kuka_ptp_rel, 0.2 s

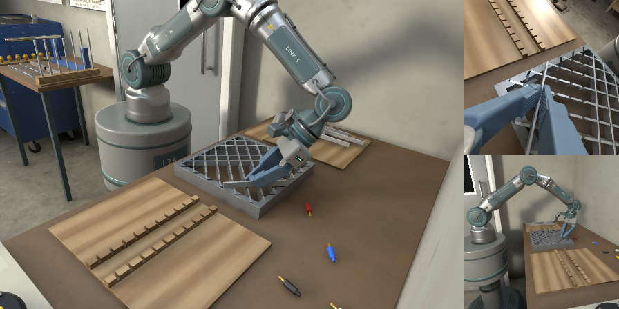R joints -4 48 78 -25 84 -37, 579 -70 872, -43 -44 -79, -75 66 4, 2. Torso joints 96. Base. Camera 954 -575 1273, -59 66 -47, 72 69 6

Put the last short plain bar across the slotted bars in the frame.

PTP_REL {A1 0.12, A2 0.00, A3 0.44, A4 -0.08, A5 -0.44, A6 0.10}
GRIP(0.0)
